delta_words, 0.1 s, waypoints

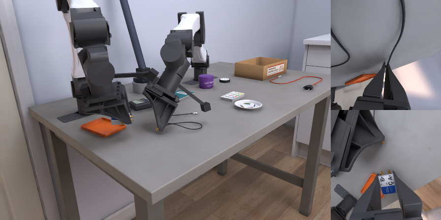R -110 254 668, 12 97 22, 10 21 -97, 34. L -22 295 683, -51 75 -41, 15 -39 -91, 5. Camera 315, -2 34 94, 100 5 0

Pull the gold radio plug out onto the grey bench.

R right 0 tipaway 0 close 9 L right 1 down 7 away 2 close 5
